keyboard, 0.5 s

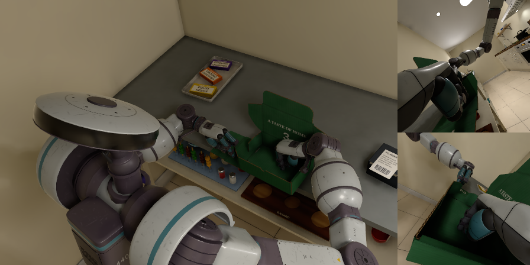R 130 1334 1094, -13 98 14, -68 -19 71, 0, tips 18 62 147, 32 57 153, 4 66 154. L -63 1314 1165, 57 71 -42, -56 71 43, 0, tips 29 -55 100, 26 -56 152, 8 -55 93. Base. Camera 2215, -11 71 70, 99 15 0

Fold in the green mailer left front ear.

R> thumb -2 -1 -1 index 3 2 1 middle -1 0 1 L> d55 s31 k1 index -1 -4 2
